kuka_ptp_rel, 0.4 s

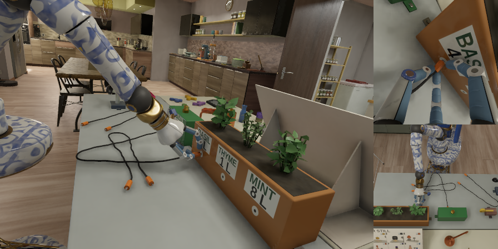R joints 39 46 35 107 23 -10 7, 680 -73 53, 71 9 -70, 45 -82 35, 20, tips 0 -11 147, 28 16 146, -8 7 146. Torso joints 486. Base. Camera 487 -693 376, 24 91 -33, 97 -22 11

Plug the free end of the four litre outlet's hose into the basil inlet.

PTP_REL {A1 -0.81, A2 0.17, A3 -0.64, A4 -0.85, A5 0.35, A6 0.43, A7 0.00}
GRIP(4.4)
